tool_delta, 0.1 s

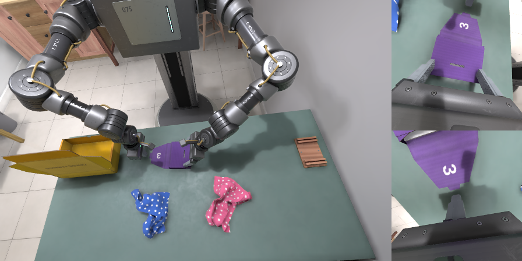R -333 783 302, 0 100 0, -3 0 -100, 0. L -128 776 297, -58 81 2, 3 0 100, 100. Camera 813, -10 88 46, 99 11 0

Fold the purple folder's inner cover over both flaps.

R501501501500500500500 L495500506500499500499
